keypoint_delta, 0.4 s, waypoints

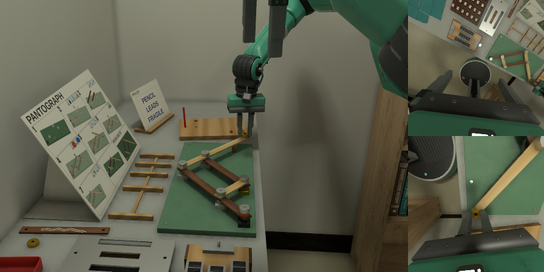R 128 510 1206, 0 100 1, -100 0 -9, 21. L 90 124 660, 0 100 0, -21 0 98, 110. Base. Camera 1361, 0 40 92, 100 0 0

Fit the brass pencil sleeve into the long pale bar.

R501503498479500502520500506 L500500499500500501500500501 B500500500
